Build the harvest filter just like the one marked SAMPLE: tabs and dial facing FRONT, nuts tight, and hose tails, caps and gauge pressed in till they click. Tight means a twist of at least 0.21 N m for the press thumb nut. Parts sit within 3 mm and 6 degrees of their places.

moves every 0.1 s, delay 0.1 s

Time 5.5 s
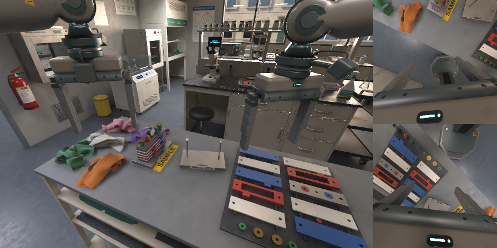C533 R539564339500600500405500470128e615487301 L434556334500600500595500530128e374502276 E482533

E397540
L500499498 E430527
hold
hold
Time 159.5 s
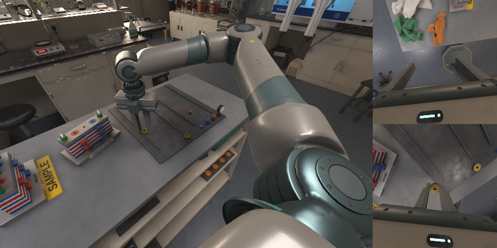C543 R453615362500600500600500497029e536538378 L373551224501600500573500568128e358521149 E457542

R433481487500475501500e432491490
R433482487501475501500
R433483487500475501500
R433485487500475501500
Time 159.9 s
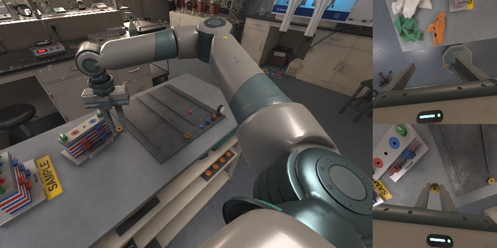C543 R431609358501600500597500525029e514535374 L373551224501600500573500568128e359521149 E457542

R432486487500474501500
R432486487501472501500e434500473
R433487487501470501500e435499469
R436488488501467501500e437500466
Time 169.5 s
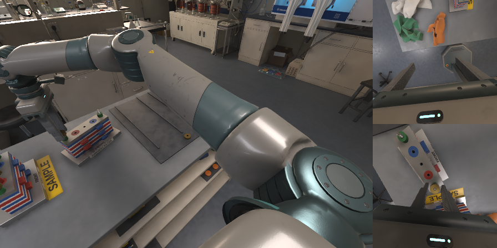C543 R385610354500600500551500414039e470538352 L373551224501600500573499568128e359520149 E457542

R502499500500429500500
R502499500500429501500
R501499500500430501500e498507500
R501499500500430501500
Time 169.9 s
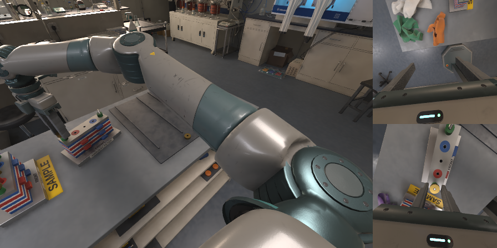C543 R385610354500600500597500476039e471540352 L373551224501600500573499568128e359520149 E457542

R502499500500430500500e497504498
R502499499500429500500
R502499499500429500500
R501499499500429500500e498505498
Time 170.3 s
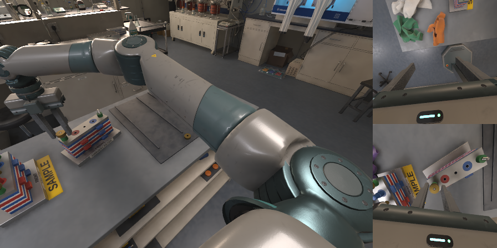C543 R385610354500600500586500551039e470541352 L373551224501600500573499568128e359520149 E457542

R502499500500441500500
R501499500500462500500
hold
R501499500500494501500
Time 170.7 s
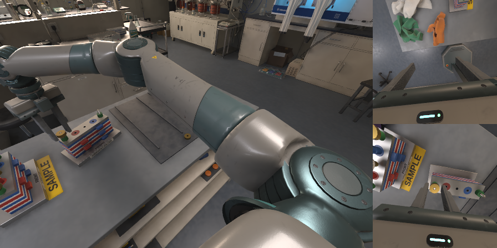C543 R385610354500600500541500591039e470542352 L373551224501600500573499568128e359521149 E457542

R502499500500498501476
hold
R502499500500500500500
hold
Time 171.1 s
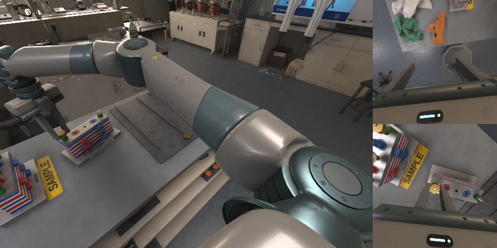C543 R385610354500600500539500592029e471542353 L373551224501600500573499568128e359521149 E457542

R502499500500512500500
R502499500500534500500
R502499500500554500500e498498497
R502499500500566500500
R502499500500570500500
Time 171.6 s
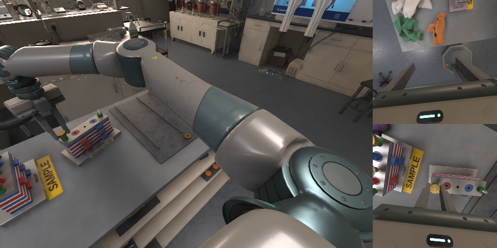C543 R385610354500600500569500572029e471541353 L373551224501600500573499568128e359520149 E457542

R502499500500571500500e496496496
R502499500500572500500
R502499500500572500500
R502499500500572500500e497495496
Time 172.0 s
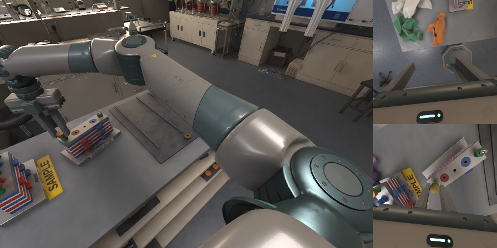C543 R385610354500600500600500502029e470540352 L373551224501600500573499568128e359520149 E457542

R502499500500572500500
R502499500500572500500
R502499500500572500500e496496496
R502499500500572500500
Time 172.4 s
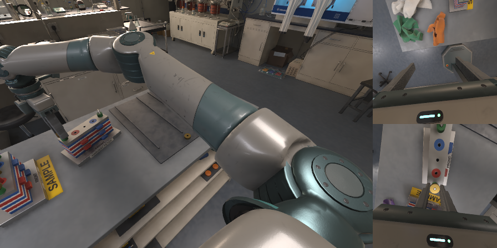C543 R385610354500600500571500430029e470538352 L373551224501600500573499568128e359520149 E457542

R502499500500572500500
R502499500500572500500e497495496
R502499500500572500500
R502499500500572500500
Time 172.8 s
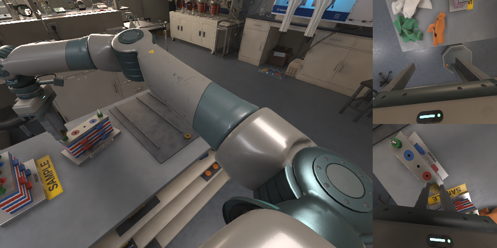C543 R385610354500600500499500400029e470536351 L373551224501600500573499568128e359520149 E457542

R502499500500572500500e496494495
R502499500500572500500
R502499500500572500500
R502499500500572500500e496494495
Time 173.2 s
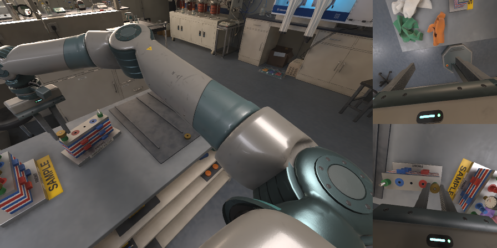C543 R385610354500600500428500431029e470534351 L373551224501600500573499568128e359520149 E457542

R502499500500572500500
R502499500500572500500
R502499500500572500500e496493494
R502499500500572500500
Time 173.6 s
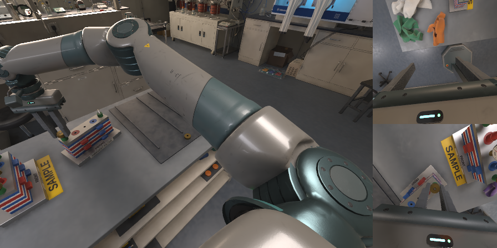C543 R385610354500600500400500503029e470531350 L373551224501600500573499568128e359520149 E457542

R502499500500572500500
R502499501500572500500e495493493
R502499501500572500500
R502499501500560500500
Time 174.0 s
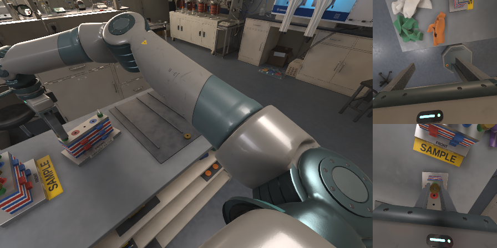C543 R385610354500600500432500574029e469528348 L373551224501600500573499568128e359520149 E457542

R502499500500539500500
hold
hold
hold
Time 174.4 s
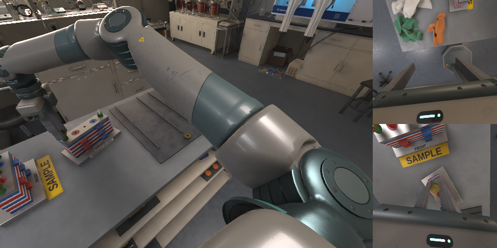C543 R385610354500600500470500595029e469527348 L373551224501600500573499568128e359520149 E457542

hold
R502499500500500500510
hold
R502499500
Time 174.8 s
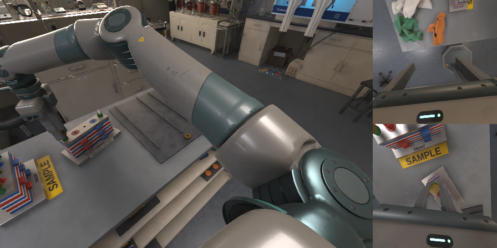C543 R385610354500600500470500596039e469527347 L373551224501600500573499568128e359520149 E457542

hold
R502499500500496500500
R502499500500478500500e497503498
R502499500500457500500
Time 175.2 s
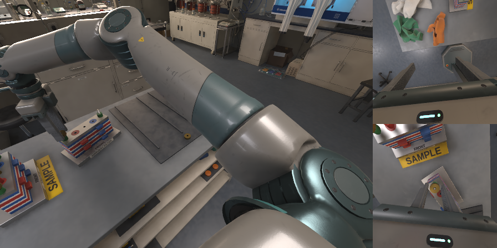C543 R385610354500600500465500594039e469527347 L373551224501600500573499568128e359520149 E457542

R502499500500440500500
R502499499500432500500e498512503
R502499500500430500500
R502499500500429500500
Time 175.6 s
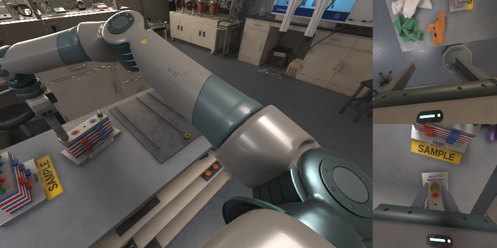C543 R385610354500600500413500550039e469529349 L373551224501600500573499568128e359520149 E457542

R502499500500429500500e498512502
R502499500500429500500
R502499500500430500500
R501499500500430500500e497510500
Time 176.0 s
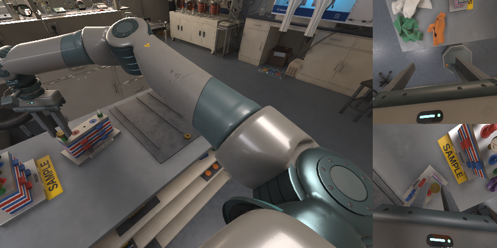C543 R385610354500600500403500474039e470532350 L373551224501600500573499568128e359520149 E457542

R501499500500430500500
R501499500500429500500
R502499499500429500500e497509500
R502499500500429500500
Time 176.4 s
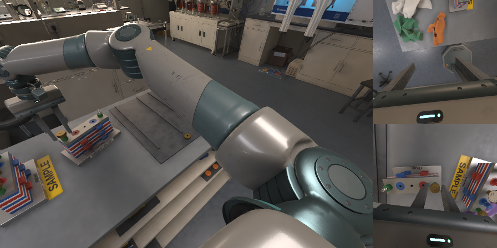C543 R385610354500600500450500413039e470535351 L373551224501600500573499568128e359520149 E457542

R502499500500429500500
R502499500500429500500e498507499
R502499500500429500500
R501499500500430501500
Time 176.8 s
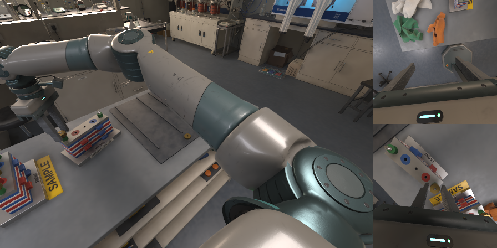C543 R385610354500600500526500403039e470537351 L373551224501600500573499568128e359520149 E457542

R501499500500430500500e499507499
R502499500500429500500
R502499500501429500500
R502500499500429500500e499507499
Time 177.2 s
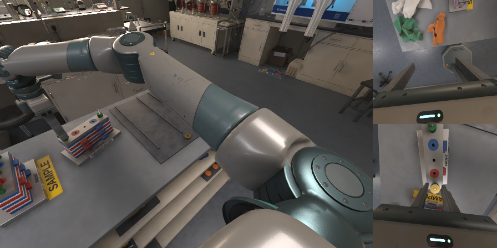C543 R385611354500600500587500450039e470539352 L373551224501600500573499568128e359521149 E457542

R502499499500429501500
R502499500500429500500
R502498500500429500500e499505499
R501499500500429500500
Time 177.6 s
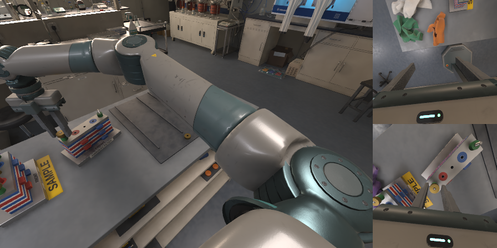C543 R385610354500600500597500526039e471541352 L373551224501600500573499568128e359520149 E457542

R501499500500430500500
R501499500500433500500e497505498
R502499499500451500500
R502499500
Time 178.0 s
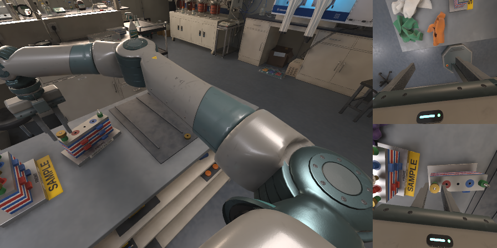C543 R385611354500600500554500584039e470542352 L373551224501600500573499568128e359520149 E457542

hold
R502499500500497500476
hold
hold
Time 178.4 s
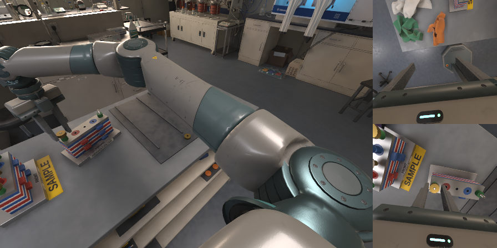C543 R385611354500600500546500589029e470542353 L373551224501600500573499568128e359521149 E457542

hold
R502499500500504500500
R502499500500522500500
R502499500500543500500e498498497
R502499500500560500500
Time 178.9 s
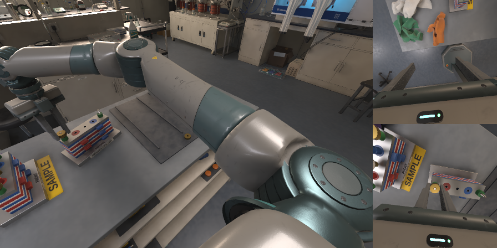C543 R385611354500600500556500583029e470542353 L373551224501600500573499568128e359521149 E457542

R502499501500568500500
R502499501500570500500e498498497
R502499501500571500500
R502499501500571500500e496495496
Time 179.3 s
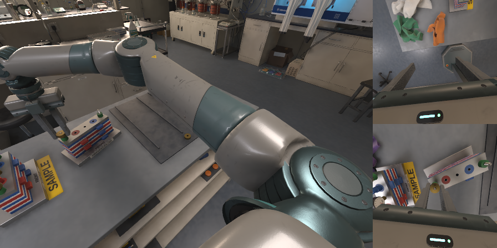C543 R385611354500600500597500525029e470541352 L373551224501600500573499568128e359520149 E457542

R502499501500571500500
R502499501501571500500
R502499501501570500500e497496496
R502499501501571500500
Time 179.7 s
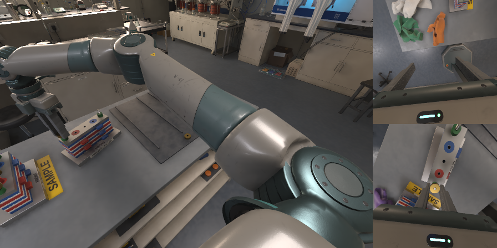C543 R385610354500600500586500449029e470539352 L373551224501600500573499568128e359520149 E457542

R503499501500571500500e496493496
R503499501500571500500
R503499501500571500500
R503499501500570500500
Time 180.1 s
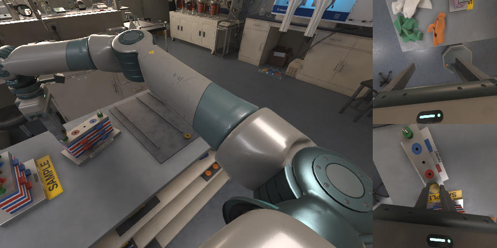C543 R385610354500600500525500403029e470537352 L373551224501600500573499568128e359520149 E457542

R503499500500571500500e496495496
R503499500500571500500
R503499500500571500500
R503499500500570500500e495494495
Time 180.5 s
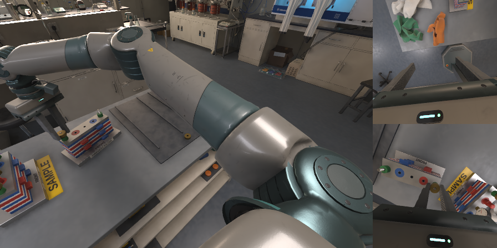C543 R385611354500600500449500414029e470535351 L373551224501600500573499568128e359520149 E457542

R503499500500570500500
R503499500500571500500
R503499500500571500500e496494495
R502499500500571500500
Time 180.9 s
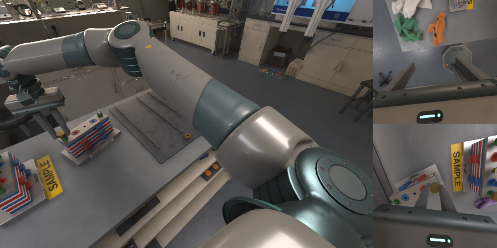C543 R385610354500600500403500475029e470532350 L373551224501600500573499568128e359520149 E457542

R502499500500570500500e494493493
R502499500500571500500
R502499500500571500500e495491492
R502499500500571500500
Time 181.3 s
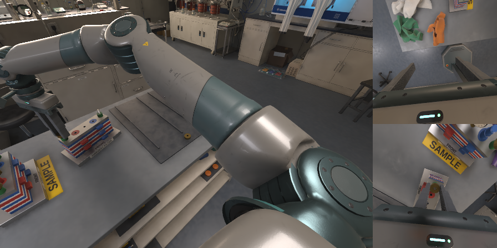C543 R385611354500600500414500550029e469529349 L373551224501600500573499568128e359520149 E457542

R502499500500567500500
R502499500500549500500
hold
hold
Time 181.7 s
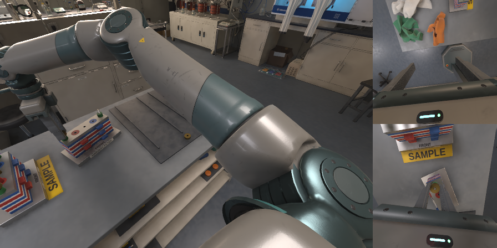C543 R385611354500600500464500593029e469527348 L373551224501600500573499568128e359520149 E457542

R502499500500503500500
hold
hold
hold
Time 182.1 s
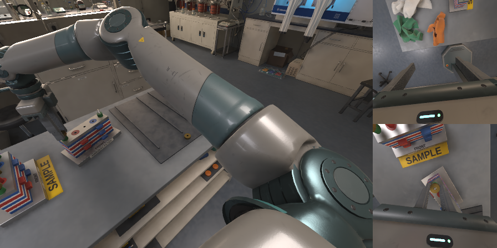C543 R385611354500600500469500595029e469527348 L373551224501600500573499568128e359520149 E457542

R502499500500500500510
hold
hold
hold
R501499499500488500500
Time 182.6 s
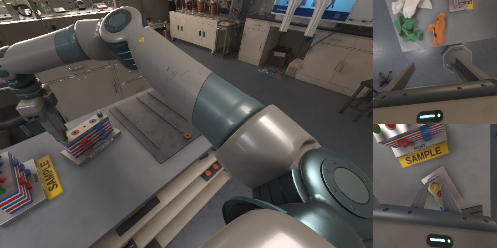C543 R385611354500600500469500595039e469527347 L373551224501600500573499568128e359520149 E457542

R501499499500467500500e498507500
R502499500500447500500
R502499501500435500500e499510502
R502499500500431500500
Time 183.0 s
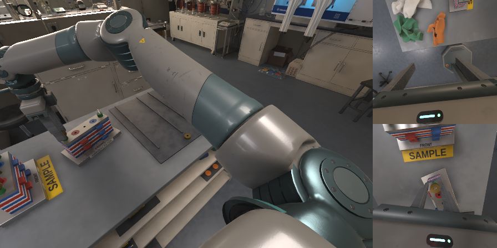C543 R385611354500600500437500578039e469529349 L373551224501600500573499568128e359520149 E457542

R502499500500430500500
R502499500500430500500e498511502
R502500500500429500500
R502499500500429500500
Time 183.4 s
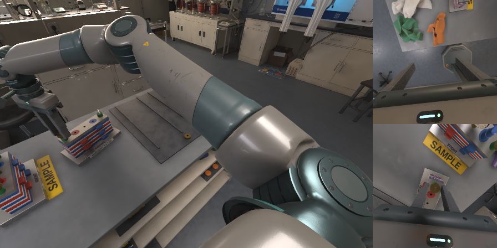C543 R385611354500600500401500512039e470532350 L373551224501600500573499568128e359520149 E457542

R502499499500429500500e497510501
R502499500500429500500
R501499500500429500500
R502499500500430500500e497509500
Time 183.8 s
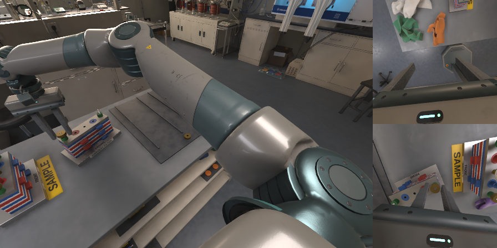C543 R385611354500600500422500438039e470535351 L373551224501600500573499568128e359520149 E457542

R501499500500430500500
R502499500500430500500
R502499500500429500500e497508499
R502499500500429500500
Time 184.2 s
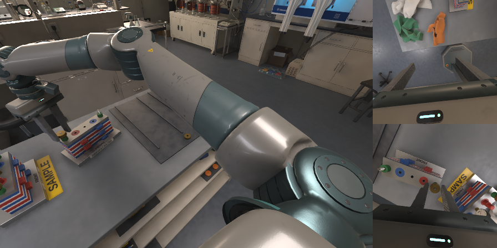C543 R385611354500600500488500401039e470537352 L373551224501600500573499568128e359521149 E457542

R501499500501429500500
R501499500501429500500e498508499
R502499500500429500500
R502499500500429500500e498505499
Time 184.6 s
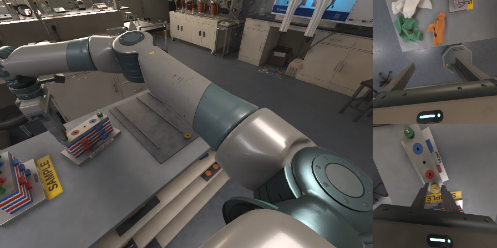C543 R385611354500600500562500421039e470539352 L373551224501600500573499568128e359520149 E457542

R502499500500429500500
R501499500500430500500
R501499499500430500500e499507499
R502499499500430500500
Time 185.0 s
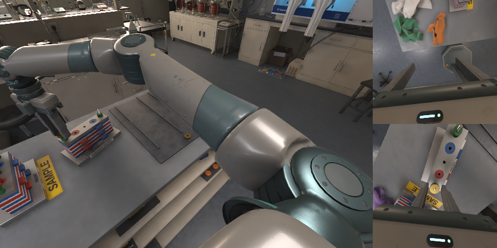C543 R385611354500600500599500488039e470541352 L373551224501600500573499568128e359520149 E457542

R502499499500429500500e499504499
R502499500500429500500
R502499500500429500500
R501499500500441500500e498503498
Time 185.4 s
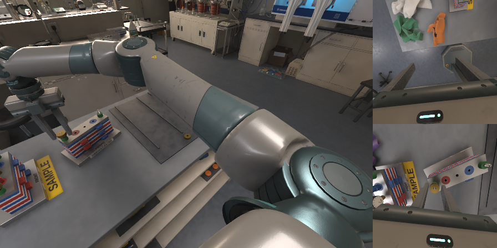C543 R385611354500600501579499562039e470542353 L373551224501600500573499568128e359520149 E457542

R501499500500462500500
R502499500500482500500
hold
R502499500499499501476
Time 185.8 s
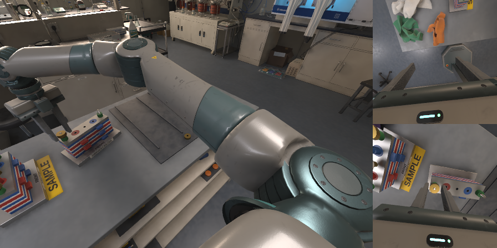C543 R385611354500600501546499589039e470542352 L373551224501600500573499568128e359520149 E457542

hold
R501499500500500500500
R502499500500500500500
R502499500500512500500
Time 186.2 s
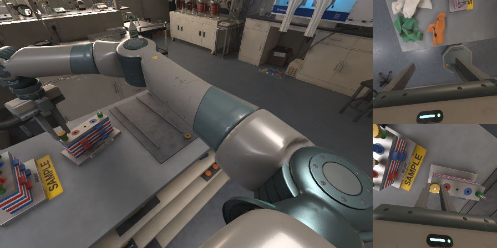C543 R385611354500600500545500589029e470542353 L373551224501600500573499568128e359520149 E457542

R502499500500533500500
R502499500500553500500
R502499500500565500500e497498497
R502499501500569500500
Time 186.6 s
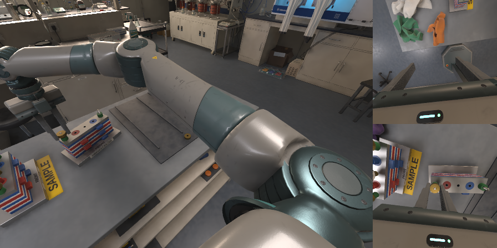C543 R385611354500600500574500567029e471542353 L373551224501600500573499568128e359520149 E457542

R502499501500570500500
R502499501500570500500e496496496
R502499501500571500500
R502499501500571500500
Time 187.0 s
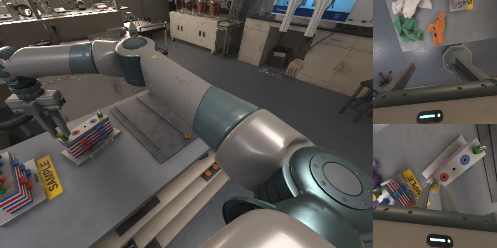C543 R385611354500600500600500497029e470540352 L373551224501600500573499568128e359521149 E457542

R502499501500571500500e498496497
R502499501500571500500
R502499501501571500500
R503499501500571500500e497496497
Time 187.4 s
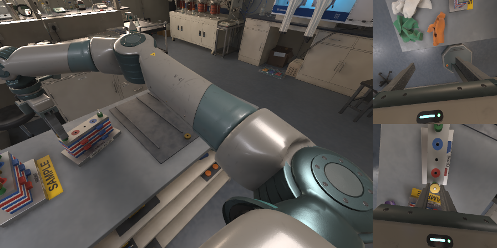C543 R385611354500600500568500427029e470539352 L373551224501600500573499568128e359520149 E457542

R503499501500571500500
R503499501500571500500e497493496
R503499500500571500500
R503499500500571500500
